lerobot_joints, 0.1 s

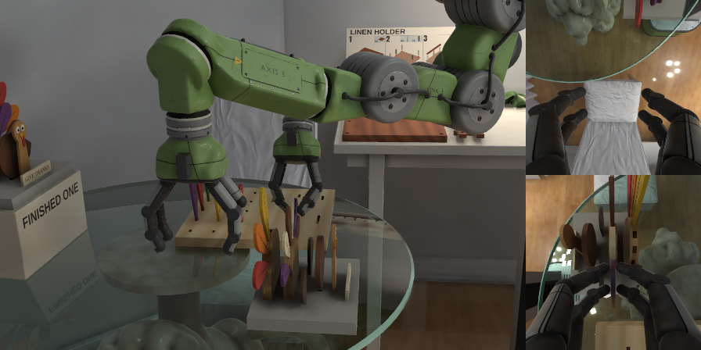R joints -30 -29 81 52 58 -110 68, 410 108 151, 0 45 -89, 100 0 0, 9, tips 18 -13 147, 18 12 146, -18 12 147, -18 -13 146. L joints 36 18 73 20 57 -144 21, 503 502 259, 0 0 -100, -100 0 0, 79, tips 18 48 147, 18 -47 147, -18 -47 147, -18 47 147. Torso joints 717. Base. Camera 267 1365 651, 15 -93 -32, -99 -15 -3
{"right_j1.pos": -30.3, "right_j2.pos": -28.7, "right_j3.pos": 81.3, "right_j4.pos": 52.0, "right_j5.pos": 58.2, "right_j6.pos": -109.6, "right_j7.pos": 68.3, "right_grip.pos": 7, "right_thumb_x.pos": 18.4, "right_thumb_y.pos": -13.1, "right_thumb_z.pos": 146.6, "right_index_x.pos": 18.4, "right_index_y.pos": 12.0, "right_index_z.pos": 146.5, "right_middle_x.pos": -18.4, "right_middle_y.pos": 12.0, "right_middle_z.pos": 146.7, "right_ring_x.pos": -18.4, "right_ring_y.pos": -12.7, "right_ring_z.pos": 146.5, "left_j1.pos": 36.0, "left_j2.pos": 18.4, "left_j3.pos": 73.1, "left_j4.pos": 19.6, "left_j5.pos": 57.5, "left_j6.pos": -144.1, "left_j7.pos": 21.1, "left_grip.pos": 63, "left_thumb_x.pos": 18.5, "left_thumb_y.pos": 47.7, "left_thumb_z.pos": 147.0, "left_index_x.pos": 18.4, "left_index_y.pos": -47.2, "left_index_z.pos": 146.6, "left_middle_x.pos": -18.4, "left_middle_y.pos": -47.4, "left_middle_z.pos": 146.9, "left_ring_x.pos": -18.4, "left_ring_y.pos": 47.4, "left_ring_z.pos": 146.9, "t1.pos": 716.9, "forward.pos": 0.0, "left.pos": 0.0, "turn_left.pos": 0.0}

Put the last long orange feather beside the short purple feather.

{"right_j1.pos": -29.5, "right_j2.pos": -29.9, "right_j3.pos": 82.8, "right_j4.pos": 52.5, "right_j5.pos": 59.2, "right_j6.pos": -111.1, "right_j7.pos": 68.6, "right_grip.pos": 15, "right_thumb_x.pos": 18.4, "right_thumb_y.pos": -16.7, "right_thumb_z.pos": 146.5, "right_index_x.pos": 18.4, "right_index_y.pos": 17.5, "right_index_z.pos": 146.5, "right_middle_x.pos": -18.4, "right_middle_y.pos": 17.4, "right_middle_z.pos": 146.7, "right_ring_x.pos": -18.4, "right_ring_y.pos": -17.7, "right_ring_z.pos": 146.5, "left_j1.pos": 36.0, "left_j2.pos": 18.3, "left_j3.pos": 73.2, "left_j4.pos": 19.7, "left_j5.pos": 57.5, "left_j6.pos": -144.1, "left_j7.pos": 21.1, "left_grip.pos": 63, "left_thumb_x.pos": 18.4, "left_thumb_y.pos": 47.2, "left_thumb_z.pos": 147.0, "left_index_x.pos": 18.4, "left_index_y.pos": -48.1, "left_index_z.pos": 146.5, "left_middle_x.pos": -18.4, "left_middle_y.pos": -47.7, "left_middle_z.pos": 146.9, "left_ring_x.pos": -18.4, "left_ring_y.pos": 47.1, "left_ring_z.pos": 146.7, "t1.pos": 716.9, "forward.pos": 0.0, "left.pos": 0.0, "turn_left.pos": 0.0}
